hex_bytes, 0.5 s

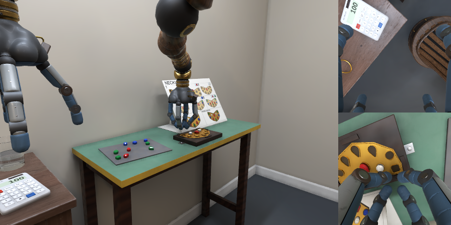R 61 257 981, 0 100 1, -94 0 35, 23, tips 0 -21 179, 21 0 179, 0 21 179, -21 0 179. L -282 100 380, 0 100 0, 78 0 63, 195, tips 0 110 179, 110 0 179, 0 -110 179, -110 0 179. Camera 323, 0 20 98, 100 0 0

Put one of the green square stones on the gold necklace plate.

C59BEE83A80A802FFFE2B8008008008008008008007F18008008008008087FB8048008007FF000800800800800800800800800800800800800
